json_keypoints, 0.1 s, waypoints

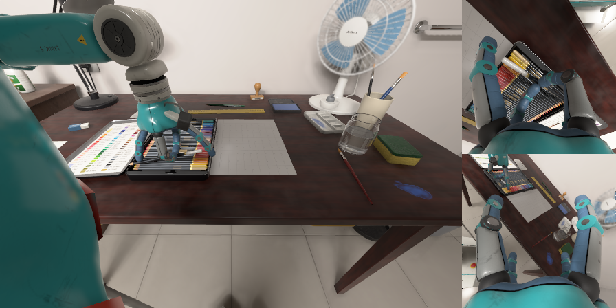R 383 -48 1029, 24 87 -42, 91 -36 -22, 126, tips 0 -73 123, 72 0 123, 0 72 123, -72 0 123. L 259 356 813, 6 -7 -100, -71 -70 1, 2, tips 0 8 111, 79 0 120, 0 -8 112, -80 0 120. Camera 137 62 1043, 56 57 -61, 71 -70 0
{"right": {"points": [354.3, -153.4, 1079.5, 316.8, -22.4, 1045.0, 449.5, -74.4, 1012.9], "thumb": [0.0, -72.5, 123.2], "index": [72.4, 0.0, 123.3], "middle": [0.0, 72.4, 123.3], "ring": [-72.4, 0.0, 123.3]}, "left": {"points": [251.6, 364.3, 932.4, 250.8, 347.9, 813.0, 266.3, 363.3, 812.8], "thumb": [0.0, 7.7, 111.5], "index": [79.2, 0.0, 119.8], "middle": [0.0, -7.5, 111.7], "ring": [-79.7, 0.0, 119.6]}}

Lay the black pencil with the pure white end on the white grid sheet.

{"right": {"points": [353.7, -153.4, 1079.7, 316.2, -22.4, 1045.2, 449.0, -74.3, 1013.3]}, "left": {"points": [282.5, 359.4, 937.3, 282.1, 344.0, 817.8, 296.3, 358.1, 817.6], "thumb": [0.0, 3.3, 107.9], "index": [78.8, 0.0, 119.6], "middle": [0.0, -0.4, 106.3], "ring": [-79.7, 0.0, 119.4]}}
